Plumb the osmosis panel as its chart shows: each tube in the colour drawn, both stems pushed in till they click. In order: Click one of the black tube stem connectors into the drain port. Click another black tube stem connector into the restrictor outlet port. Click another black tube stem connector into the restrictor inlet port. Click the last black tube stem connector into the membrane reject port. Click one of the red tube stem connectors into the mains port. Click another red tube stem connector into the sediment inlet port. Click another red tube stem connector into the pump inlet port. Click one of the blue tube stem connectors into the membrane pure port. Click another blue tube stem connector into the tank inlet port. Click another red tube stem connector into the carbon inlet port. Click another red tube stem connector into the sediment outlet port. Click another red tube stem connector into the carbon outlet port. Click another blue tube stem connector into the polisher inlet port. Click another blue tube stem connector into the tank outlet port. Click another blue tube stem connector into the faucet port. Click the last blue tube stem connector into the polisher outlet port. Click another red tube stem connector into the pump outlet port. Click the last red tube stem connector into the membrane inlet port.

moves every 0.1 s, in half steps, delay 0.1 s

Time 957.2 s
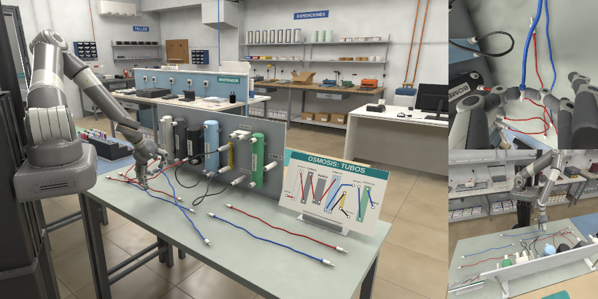C518 R425637588534585540427551454006t500483657i530596676m500512660r470593676e342500549

R559488550504556500500e567476504
R560506535505556507500
R559524518505554512500
R555538504505554515500
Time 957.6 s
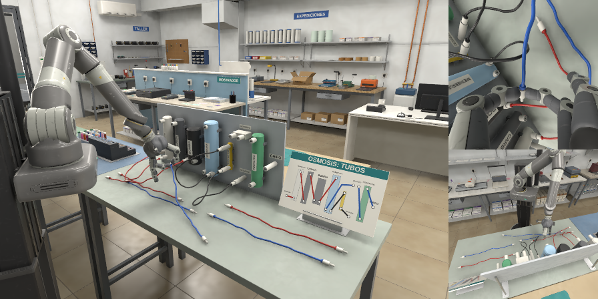C518 R438636597546585525414550491006t500483657i530595676m500512660r470595676e354497550

R553542501510552515500
R556542503513552514500
R562544508513552514500
R570542520510548511500
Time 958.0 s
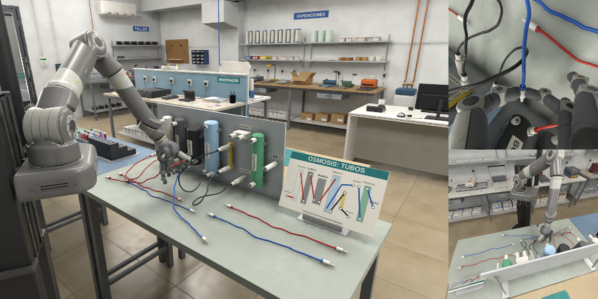C518 R450646598545589513413539530006t500483657i530595676m500512660r470595676e375501555

R572538531509542505500
R561526534504528500500t500523485m500465472
R543512530503512499500
R523502520
